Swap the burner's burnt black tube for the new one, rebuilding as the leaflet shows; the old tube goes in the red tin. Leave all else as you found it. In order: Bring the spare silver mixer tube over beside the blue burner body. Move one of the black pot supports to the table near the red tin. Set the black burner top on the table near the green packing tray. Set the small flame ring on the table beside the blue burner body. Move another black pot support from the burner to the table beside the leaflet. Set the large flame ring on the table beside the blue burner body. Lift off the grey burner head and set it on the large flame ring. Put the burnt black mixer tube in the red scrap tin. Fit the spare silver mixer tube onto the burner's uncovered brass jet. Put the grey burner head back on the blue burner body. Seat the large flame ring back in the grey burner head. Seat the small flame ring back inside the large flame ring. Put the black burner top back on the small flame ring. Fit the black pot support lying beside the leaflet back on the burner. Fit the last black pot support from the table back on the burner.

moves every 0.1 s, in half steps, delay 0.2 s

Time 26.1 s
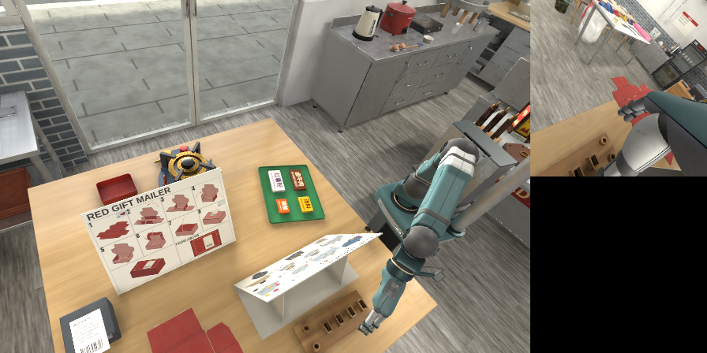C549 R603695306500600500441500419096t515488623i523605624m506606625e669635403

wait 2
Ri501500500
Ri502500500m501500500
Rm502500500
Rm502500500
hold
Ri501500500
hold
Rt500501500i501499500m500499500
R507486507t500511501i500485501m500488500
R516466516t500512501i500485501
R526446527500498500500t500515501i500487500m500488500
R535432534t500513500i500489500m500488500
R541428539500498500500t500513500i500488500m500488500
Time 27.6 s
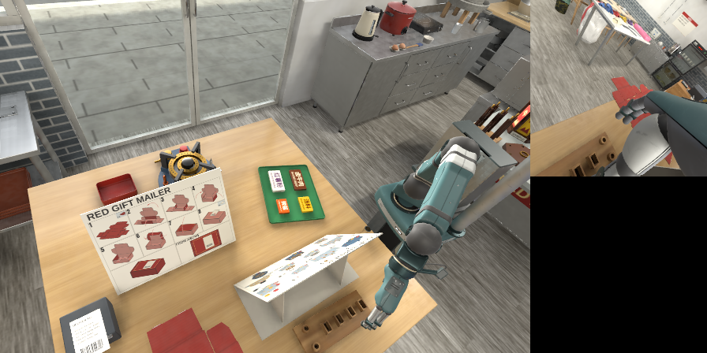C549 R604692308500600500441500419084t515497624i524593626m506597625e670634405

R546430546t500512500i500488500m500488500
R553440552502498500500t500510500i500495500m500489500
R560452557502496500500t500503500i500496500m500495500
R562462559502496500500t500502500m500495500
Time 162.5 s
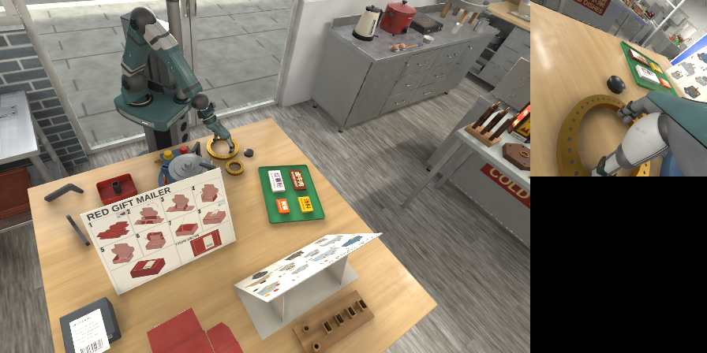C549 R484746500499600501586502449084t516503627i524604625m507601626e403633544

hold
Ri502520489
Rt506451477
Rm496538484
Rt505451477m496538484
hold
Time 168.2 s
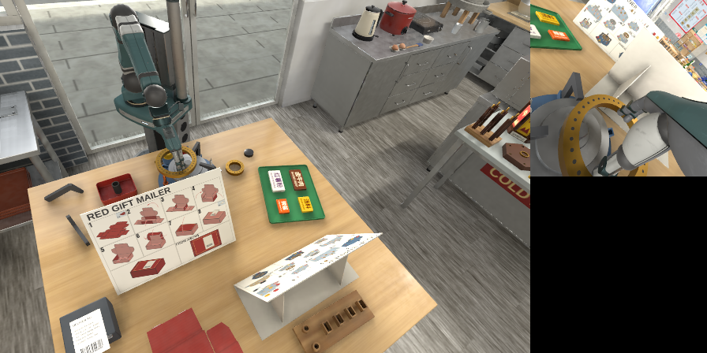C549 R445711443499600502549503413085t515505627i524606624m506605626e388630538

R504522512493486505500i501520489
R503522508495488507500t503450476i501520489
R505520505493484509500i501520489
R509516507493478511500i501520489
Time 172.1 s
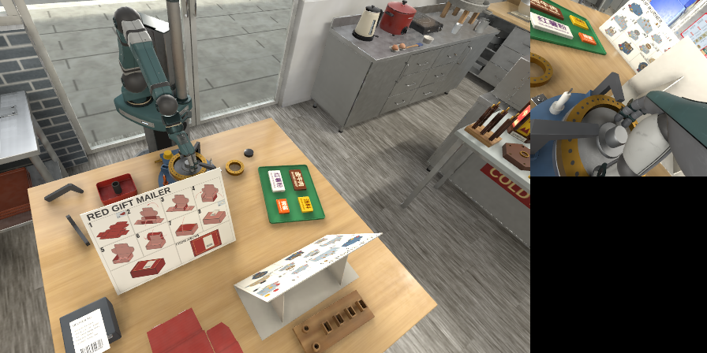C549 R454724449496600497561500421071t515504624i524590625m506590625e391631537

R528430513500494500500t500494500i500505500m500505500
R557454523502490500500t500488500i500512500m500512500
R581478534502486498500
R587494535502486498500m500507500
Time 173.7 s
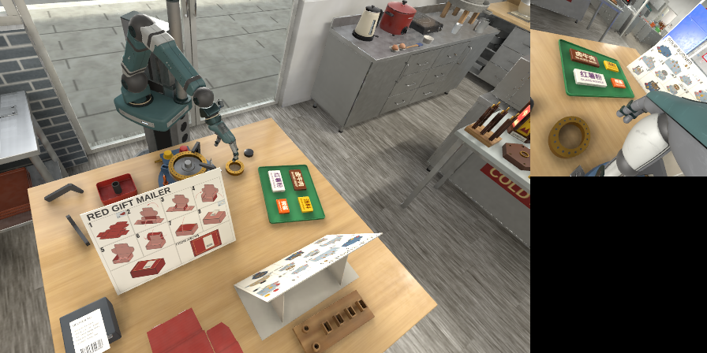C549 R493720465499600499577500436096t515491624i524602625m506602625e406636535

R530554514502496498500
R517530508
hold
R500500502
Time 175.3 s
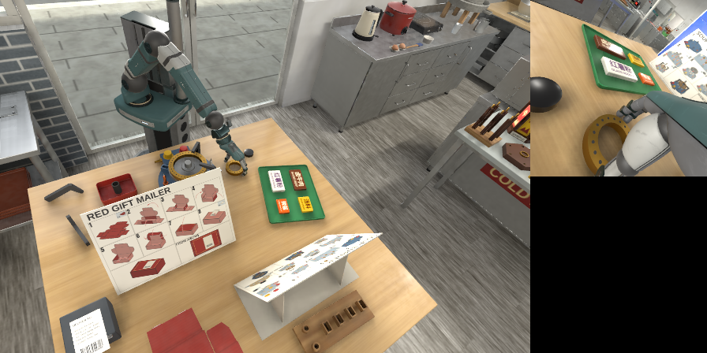C549 R502746470500600500580500440096t515492624i524602625m506602625e418646528

Rt500504500i500496500m500495500
Rt500505500i500495500m500495500
Rt500505500i500495500m500495500
Rt500501500i500495500m500495500
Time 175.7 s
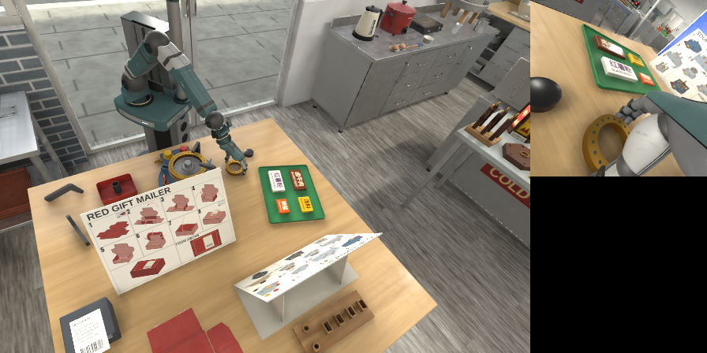C549 R502746470500600500580500440082t515498624i524595625m506595625e418646528

Rt500506500i500497500m500497500
Rt501521501i499491501m500491500
Rt502536498i499485501m500485499
Rt502540496i499482500m500483498
Ri499481500m500481498
hold
Ri498481500
hold
R500494500
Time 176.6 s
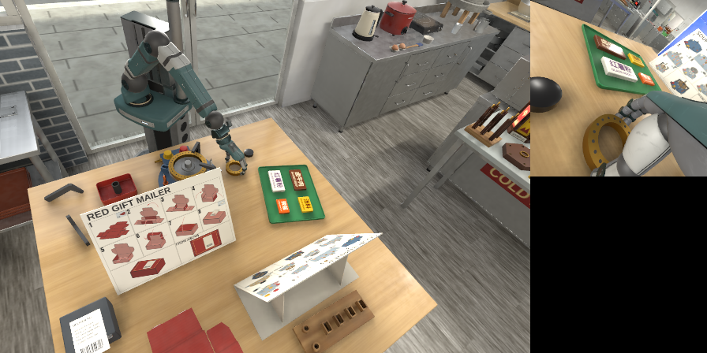C549 R502746470500600500580500440075t516502625i525592626m506592625e418646528

R496472499500502500500
R492444497
R483422492500504500500
R472412485500506500500
R461410481500506500500
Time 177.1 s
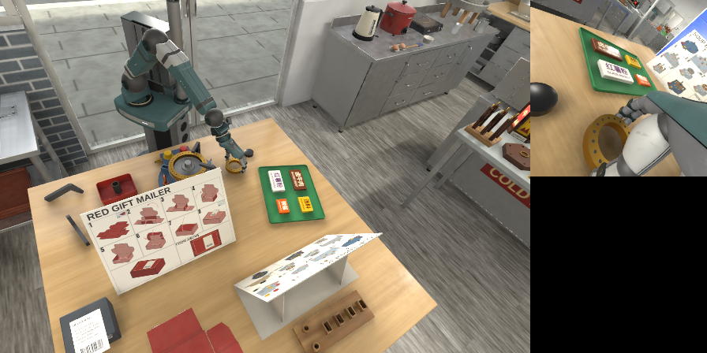C549 R502741469500600500580500439075t516502625i524592626m506592625e416643530

R455412480500508500500
R451422476500510500500
R446434475500510500500
R451450476500508502500
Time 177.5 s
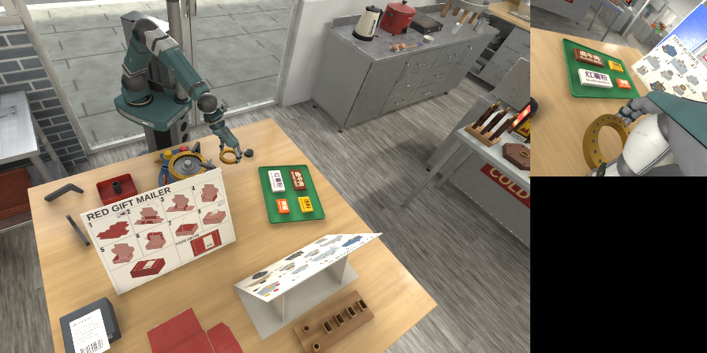C549 R494722466500600500576500435075t516502625i524592626m506592625e407637534

R457464479500508502500
R461474479500508500500
R459478481500508500500
R464486484500506500500
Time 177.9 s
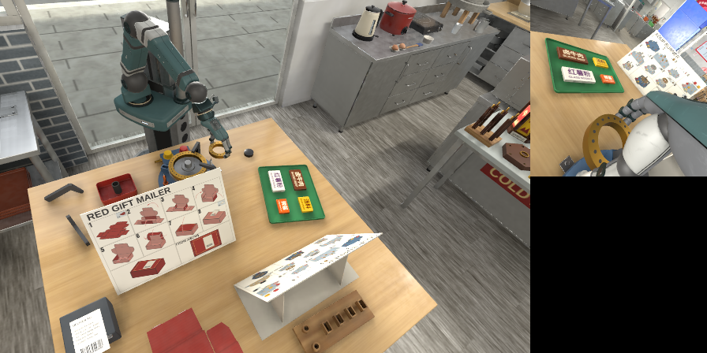C549 R484711461500600500572500430075t516502625i524592626m506592625e400633537

R466494484500506500500
R461498481500508500500
R451498476500510500500
R433496468500514502500
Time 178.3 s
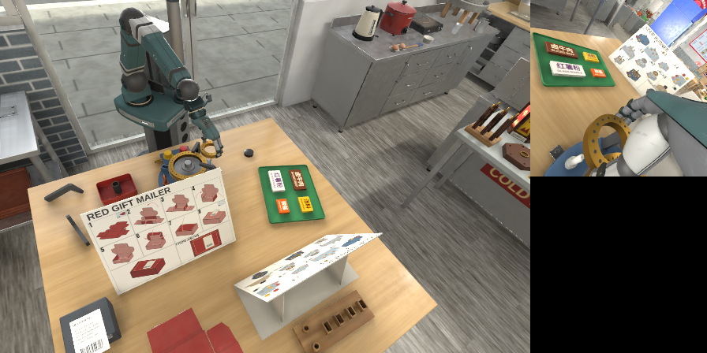C549 R476708457500600500568500426075t516502625i524592626m506592625e396632538

R420496462500516502500
R427498465500514500500
R444498473498512500500
R468498486
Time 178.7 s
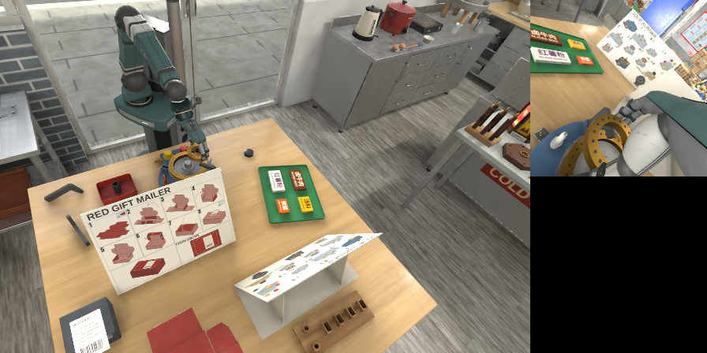C549 R463708451500600500560500420075t516502625i524592626m506592625e392631539

R487498494500502502500
R496498499
hold
R498500500
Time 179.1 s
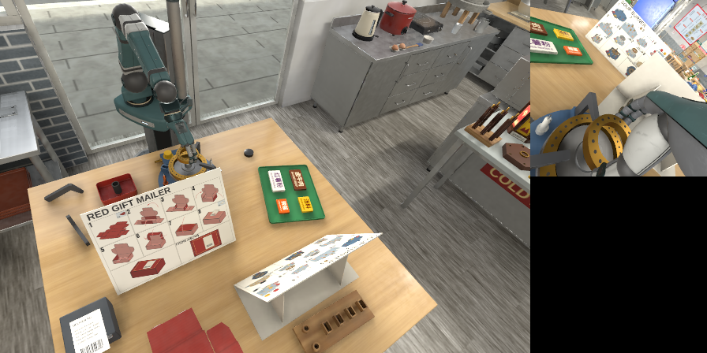C549 R456708447500600500556500417075t516502625i524592626m506592625e389630539

R498516500
R498536502
R498546502
R499546504
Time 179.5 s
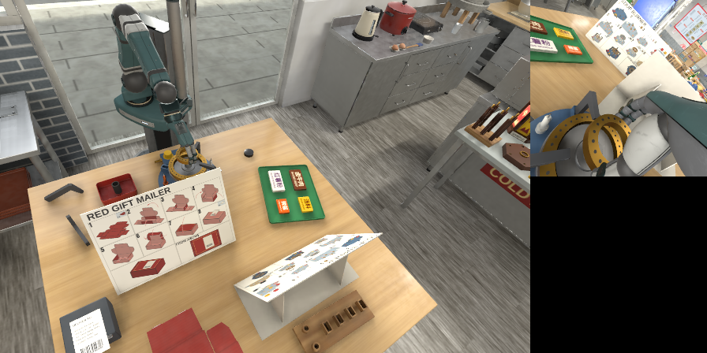C549 R455710447499600500556500417075t516502625i524592626m506592625e390630539

R498538502
R498530502500500502500
R498524502
R500520500500500500500
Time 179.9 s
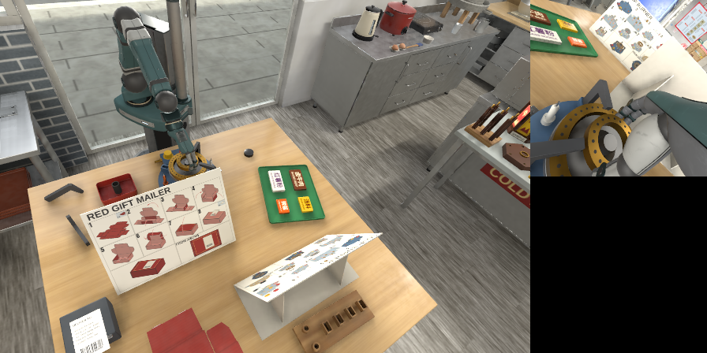C549 R455720448500600500556500417075t516502625i524592626m506592625e391631537

R500510500
hold
hold
R500500500t500537495
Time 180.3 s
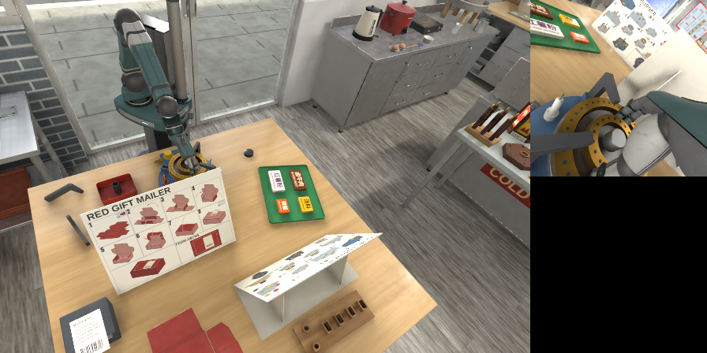C549 R455724448499600500556501417075t516502625i524592626m506592625e392632535

R500502500t500528498i498485500m500486498
Rt500510501i499495501m500495500
Rt501499500i500501500m500501500
Rt501497500i500503500m500503500
Rt501496500i500504500m500504500
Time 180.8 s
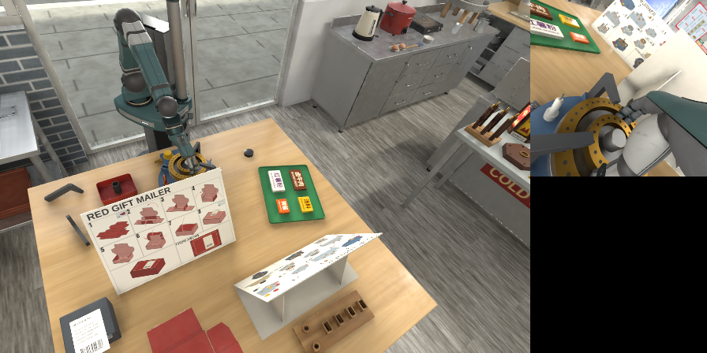C549 R455724448499600500556500417076t515501625i524592626m506592625e392632535

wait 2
Rt500499500m500503500
hold
Rm500504500
hold
Rm500504500
Rt499498500
R500500500m500505500
R500496500
R500490500t499491498i500506500m500512499
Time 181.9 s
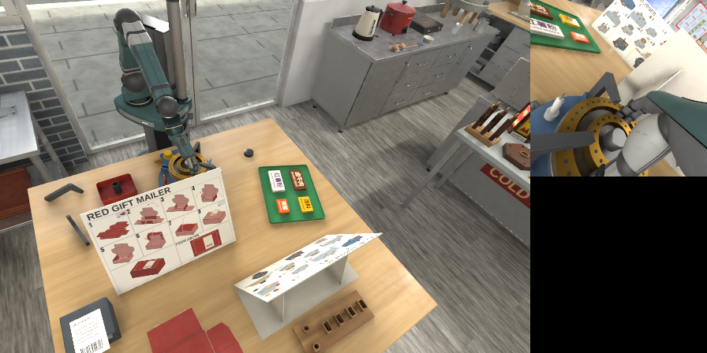C549 R455724448499600500556501417084t516498625i524597626m506596626e392632535

R500488500t500489497i500504500m500513499
R500488500t500488496m500514498
R500486500t500487496i500506498m500512498
R502484498t500497500i500504499m500509499
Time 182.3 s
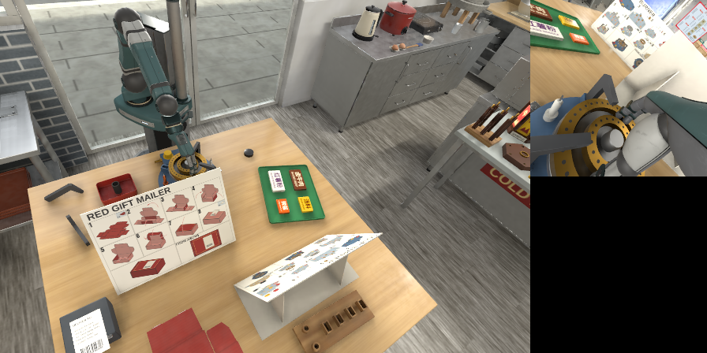C549 R455722448499600500556501417091t515495624i524600626m506602626e392632536

R502472500t500502501m500498500
R502456504t500504502m500493501
R516448514500496500500
R534450526500492500500t500510502i500494501m500492501
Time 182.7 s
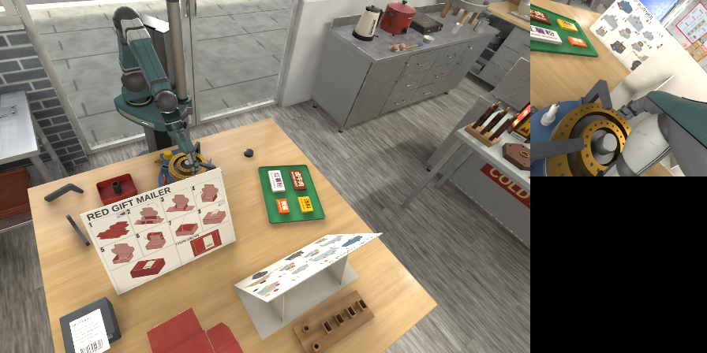C549 R455717448499600500556501417096t515488623i524605625m506610624e391631537

R558468543500486500500t500515501i500488500m500487500
R571488553500482500500i500488500m500488500
R565498548500484500500t500510499i500490499m500488500
R549500538500488500500t500502500i500498500m500497500
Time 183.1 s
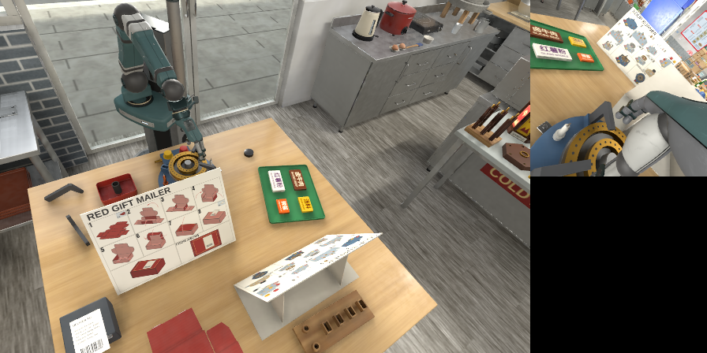C549 R464709455499600500563501422081t515500625i524595626m506597625e391630541

R538500531500492500500t501515500i499491501m500490500
R536502530500492500500t500506500i500497500m500498500
R540510531500490500500t500516499i499492500m500493500
R547518536500490500500t499495500i500501500m501500500
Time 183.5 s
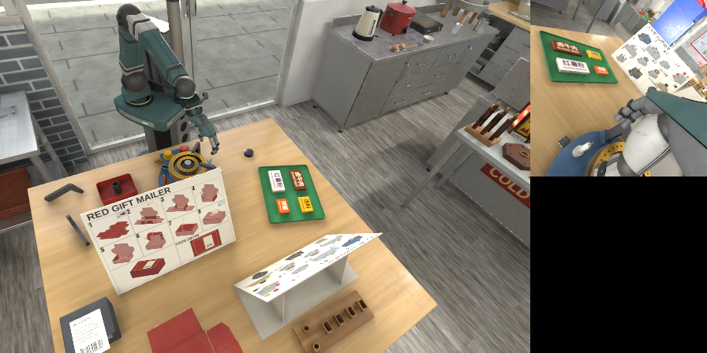C549 R474709462499600500569501428062t516510625i524587626m506587625e393630542

R558532545500486498500i500501500
R569546554500484498500t500491500m500501500
R574554559500482500500
R574556559500482500500
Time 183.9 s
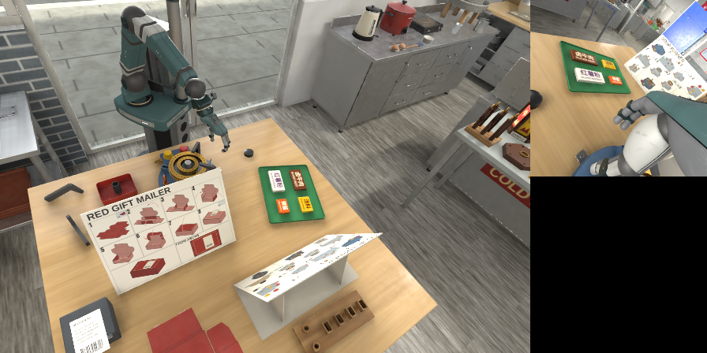C549 R485714471499600500576500435060t515510625i524585626m507586625e397632541

R574556559500484498500
R576554559500484498500
R576554561500484498500
R572554559500486498500
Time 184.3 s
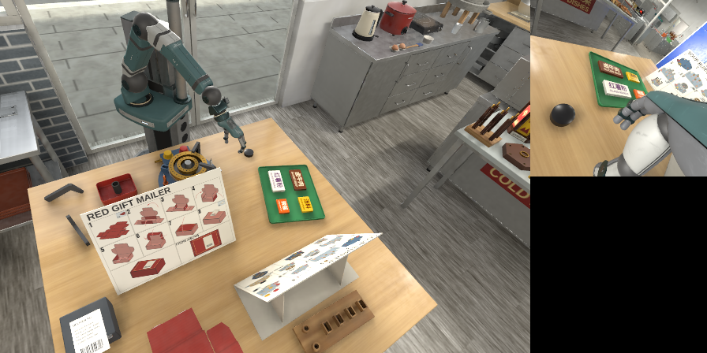C549 R501726483499600500584501445063t515508624i524586625m506586625e407635539

R561544549500488498500
R545532537500492500500
R525518521500496500500
R507506509500498498500
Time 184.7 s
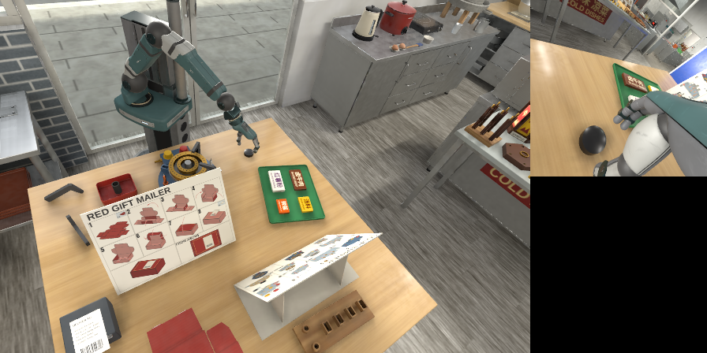C549 R515737494500600500589500455063t515508624i524586625m506586625e418641539

hold
hold
R502516500
R504534498
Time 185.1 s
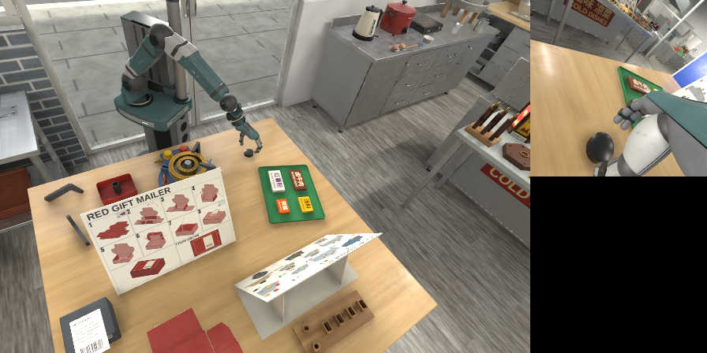C549 R517738495500600500590500456063t515508624i524586625m506586625e420643539

R502540498
R500534500
R500518500500500500500
R500506500
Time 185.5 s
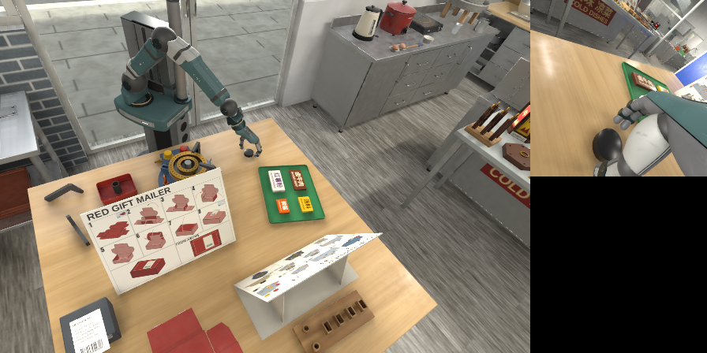C549 R517745495500600500590500456063t515508624i524586625m506586625e423645538

hold
Rt500506500i500495500m500495500
hold
Rt500506500i500495500m500495500
Rt500504500i500495500m500495500
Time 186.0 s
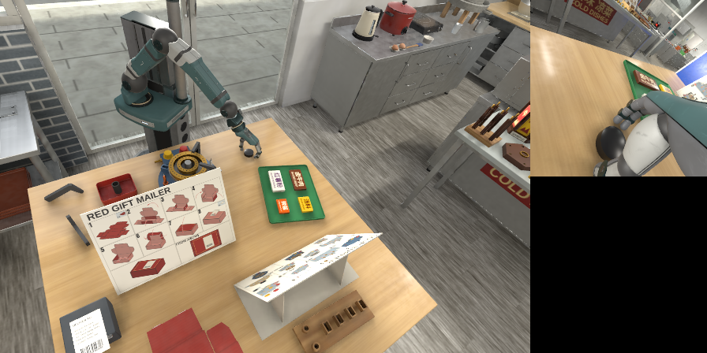C549 R517747495500600500590500456061t515509624i524585625m506585625e424646537

Rt500504500i500495500m500495500
Rt500504500i500495500m500495500
Rt500504500i500495500m500495500
Rt500504500i500495500m500495500
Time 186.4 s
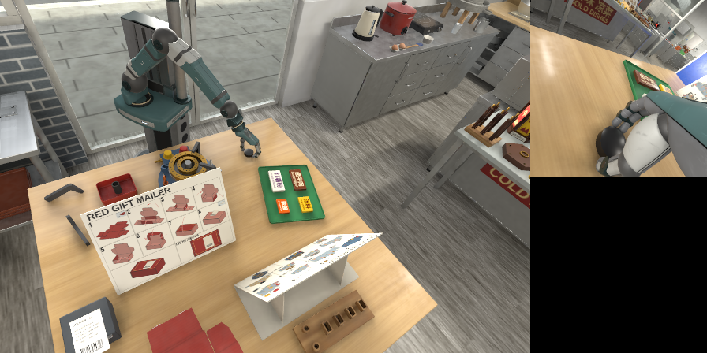C549 R517747495500600500590500456048t515515624i524578626m506578625e424646537

Rt500499500i500495500m500495500
Rt500506499i500497499m500497499
Rt501520496i499492498m500492497
Rt503534490i499487496m500487495
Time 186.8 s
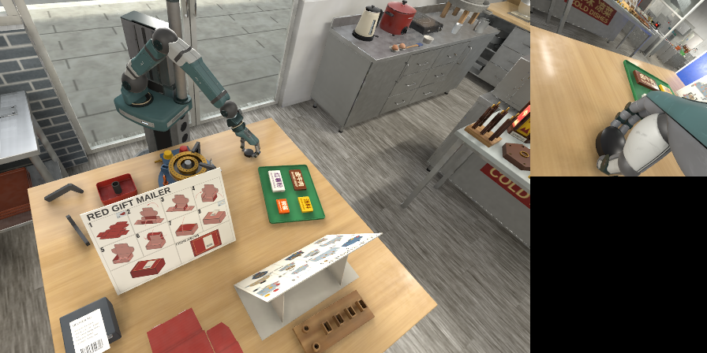C549 R518747495500600500590500456042t515516625i524573626m506573626e424646537

Rt503535489i498484496m500485495
Rt503535489i498482496m499483495
Rm499483494
hold
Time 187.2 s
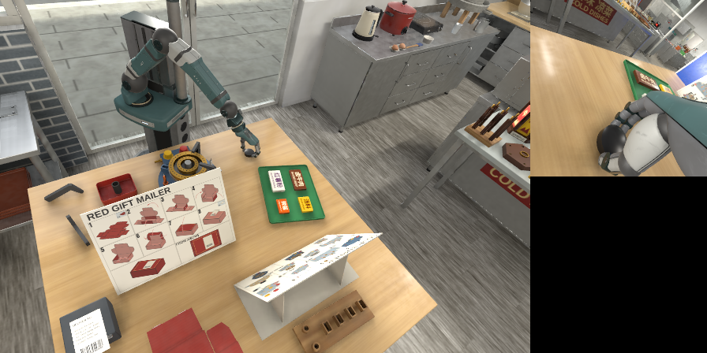C549 R517747495500600500590500456037t516520624i524572625m506573625e424646537

hold
R493470495500502500500
R482442486500504500500
R460432473500508500500
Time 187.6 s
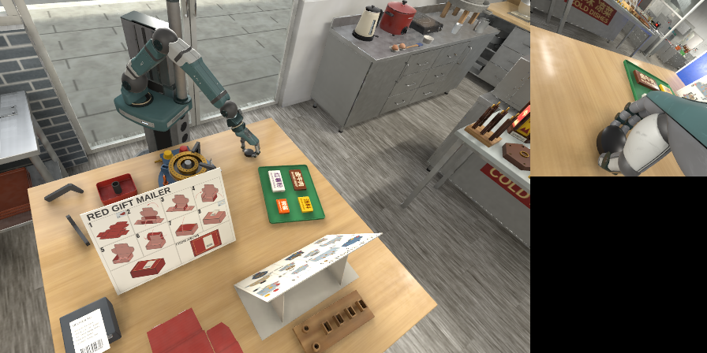C549 R517746495500600500590500456037t515520624i524571625m506572625e424646537

R442436457500512500500
R433440446500514500500
R428444443500516500500
R426446443500516502500
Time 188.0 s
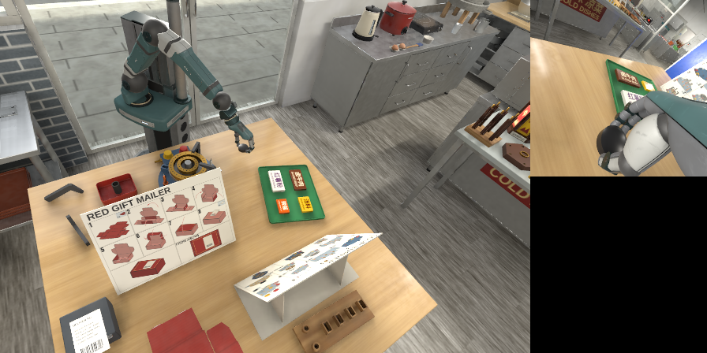C549 R508732488500600500586500449037t515520624i524571625m506572625e415640538

R426444441500516502500
R424444441500518500500
R424446439500518500500
R424448439500518502500
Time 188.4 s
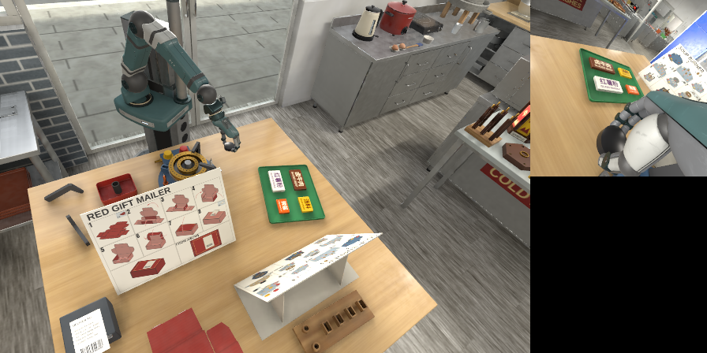C549 R493720476500600500579500439037t515520624i524571625m506572625e404634540

R426452441500518502500
R437466452500516500500
R451482462500512500500
R459492467500508502500
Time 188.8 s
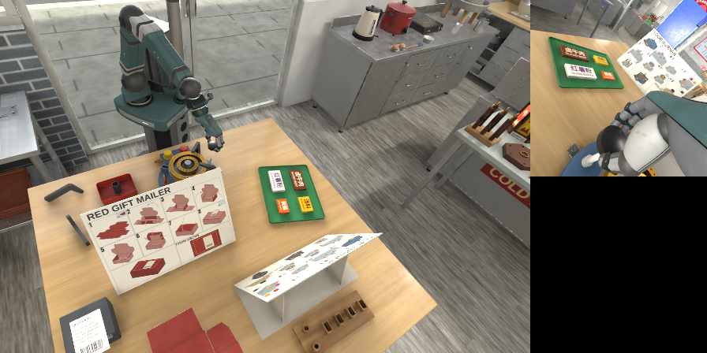C549 R477710464500600500570500429037t515520624i524571625m506572625e395631541

R459496467500508502500
R446498459500514500500
R433500450500516500500
R435500450498516500500
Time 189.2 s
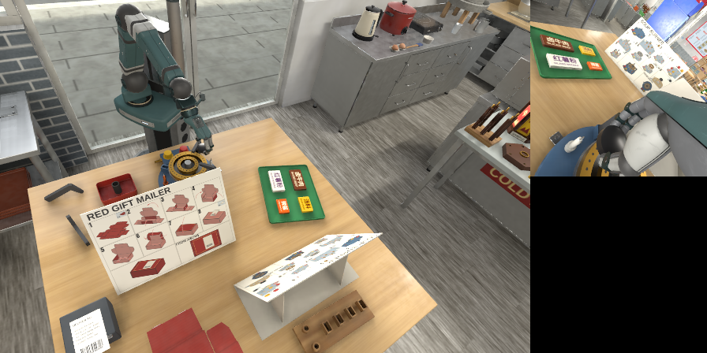C549 R468708457500600501564500423037t515520624i524571625m506572625e392630541

R449498460498512500500
R469498478
R487498492500502500500
hold
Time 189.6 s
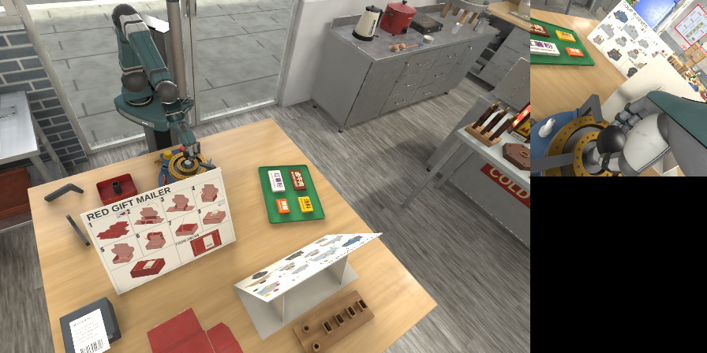C549 R456708448500600500556500417037t515520624i524571625m506572625e390630540

hold
R498498498500500500500
hold
R500512500502502500500
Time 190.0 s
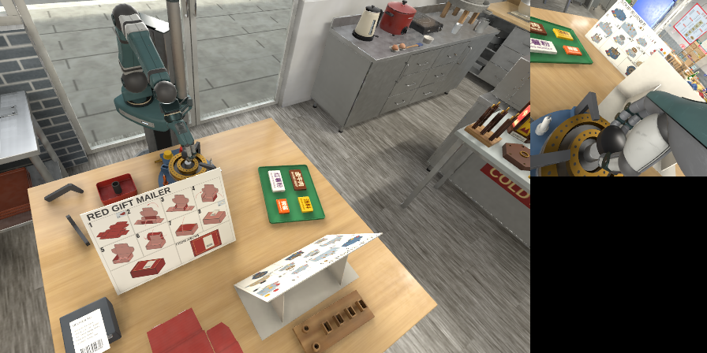C549 R456708447500600500556500417037t515520624i524571625m506572625e389630539

R498532500506506499500
R498544500508508499500
R498540500506506499500
R498534502
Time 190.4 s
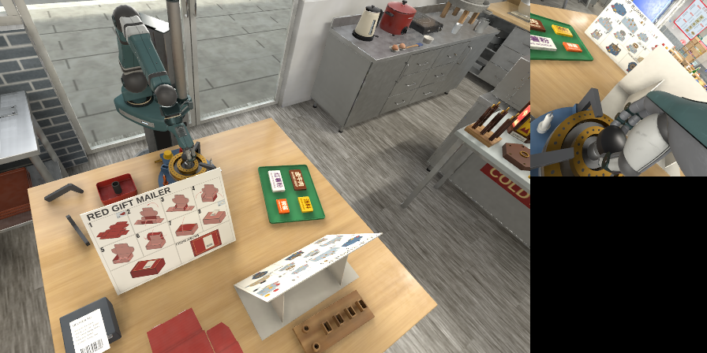C549 R455713447500600503553502415037t515520624i524571625m506572625e390631538

R498528502
R500520500
R500508500
hold
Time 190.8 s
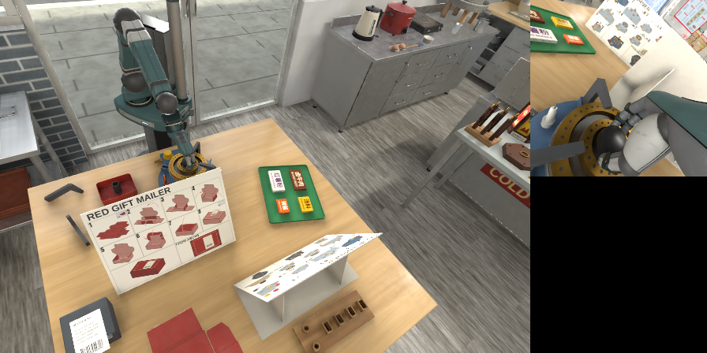C549 R455720448501600505552504414037t515520624i524571625m506572625e392632536

hold
Rt502527493i498487497m500488497
R500502500t500509498i499496499m500496499
Rt500499500i500501500m500501500
Rt500497500i500503500m500503500
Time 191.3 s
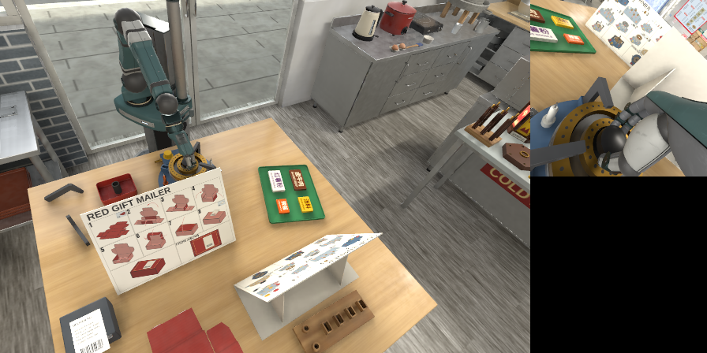C549 R455721448501600505552504414037t515520624i524571625m506572625e392632535

Rt500496500i500505500m500505500
Rt500487500i500515500m500515500
Ri500517500m501518500
Rt500493500i500516499m501517500
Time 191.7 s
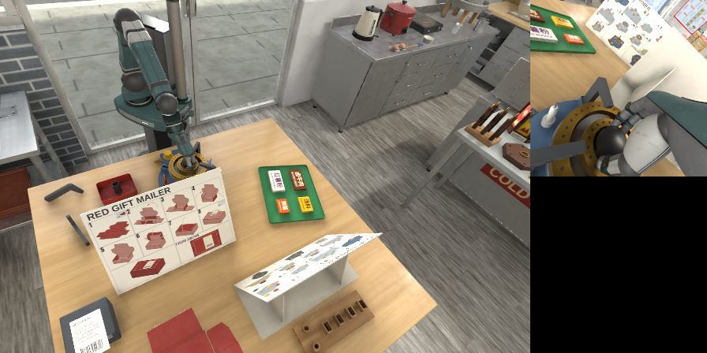C549 R455721448501600505552504414044t515516624i524575625m506575625e392632535

R500502500502500502500t500499500i500507499m501512500
Rt500502500i500498500m501506500
R500500500500500500500i500495501m500495501
Rm500492501
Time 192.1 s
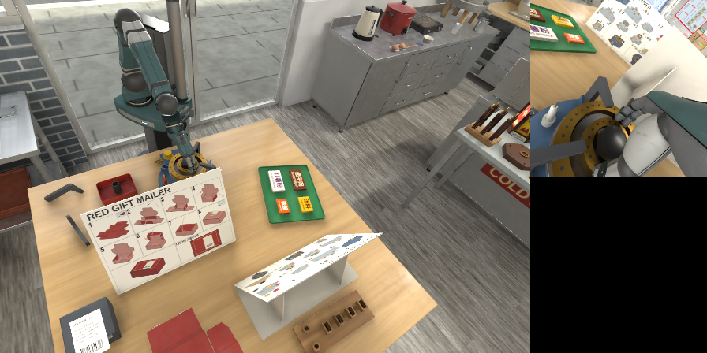C549 R455721447500600505552505414071t515506624i524591625m507594625e392632535

Ri500497500
Rm500496500
Ri500498500m500496500
R498498502i501500500
R498474500i500501500m500496500
R494450497500504500500
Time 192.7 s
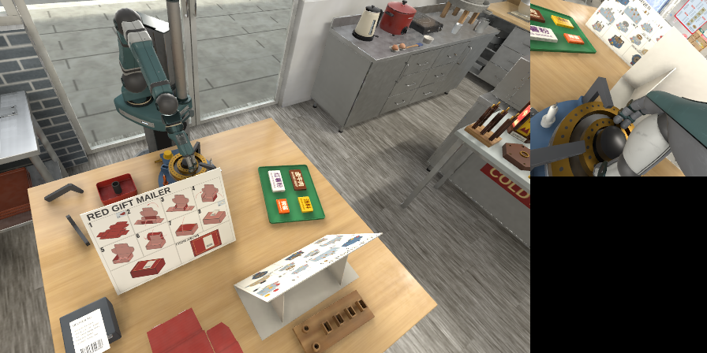C549 R455721447501600505552504414064t515508624i524586625m507588625e392632535

R470446484499514496500m500498500
R448460470501524492500t500506500i500494500m500494500
R433482462501530490500t500512500i500488500m500488500
R424502459498532488500t500512500i500488500m500488500
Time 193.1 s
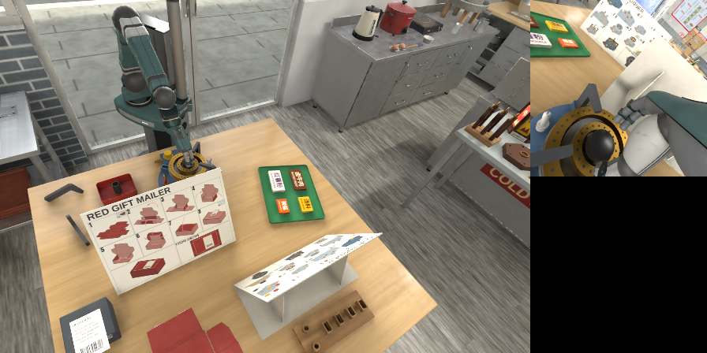C549 R453713446502600505548503412063t515508624i524586625m507584625e390631537

R422512456498532488500t500510500i500494500m500495500
R420512456498532488500t500503500i500495500m500497500
R418514456498534488500t500502500
R416512456496534488500t500501500i500498500m500497500
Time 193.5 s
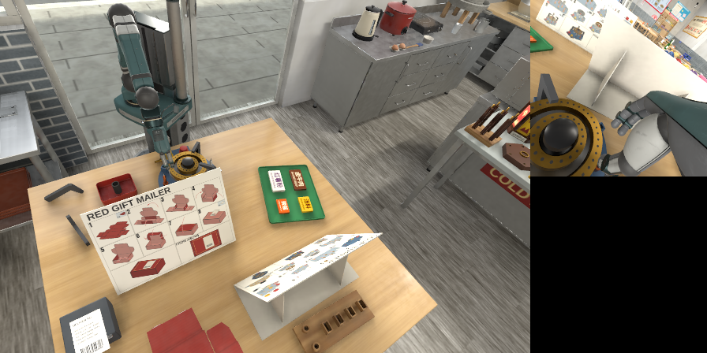C549 R438712437512599503526500403039t515520624i524575625m507573625e386630538

R416514456496532488500t501510498i500495499m500494498
R416514456496532488500t500503500i500498500m500498500
R414514455496534486500t500499500i500500501m500501500
R414514455494534487500i500502501
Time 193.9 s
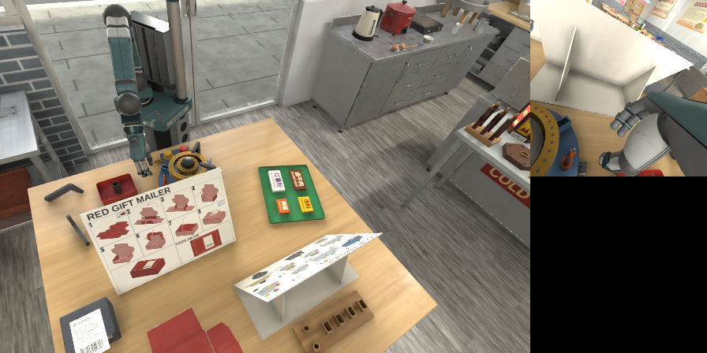C549 R422714428522598498502497400033t515523624i524571625m507570625e383630536

R414514455494532487500
R412514455494532487500t500499500m500501500
R410514455494532487500
R410514455494532487500
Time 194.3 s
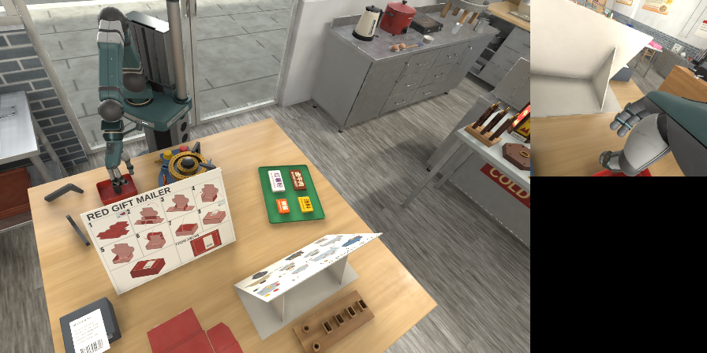C549 R404717418531594488476496403034t515522624i524571626m507571625e380632531

R409516453492532487500
R407516453492532485500
R405516452490532485500
R405518452490530485500
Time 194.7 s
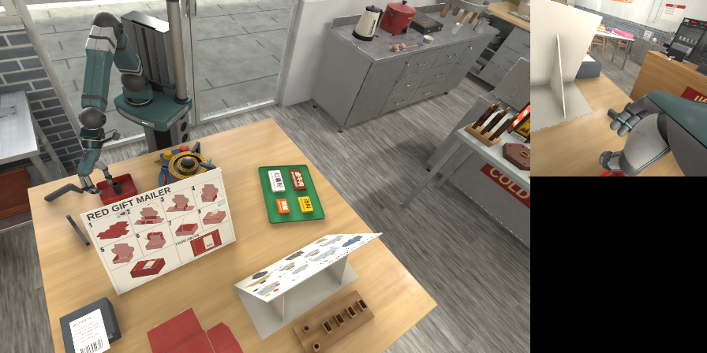C549 R386720407537590476453496412034t515522624i524571626m507571625e376634525

R407520451490528487500
R415524452490526487500
R442540459493518489500
R474554467495510495500
